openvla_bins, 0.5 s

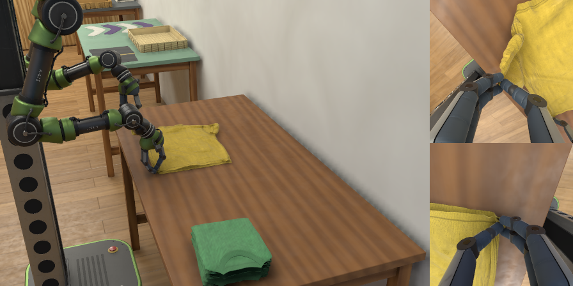R -224 94 1804, 3 90 43, -86 24 -44, 0, tips 0 -5 146, 12 6 147, -12 4 148. L -344 -122 2014, 3 90 43, 91 15 -38, 0, tips 0 7 146, 12 -5 148, -12 -4 148. Base. Camera 876, -3 -90 -43

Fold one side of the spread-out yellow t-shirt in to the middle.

135 112 122 130 122 134 0 128 128 128 128 128 128 128 128 128 145 113 130 126 119 130 0 128 128 128 128 128 128 128 128 128 128 128 128
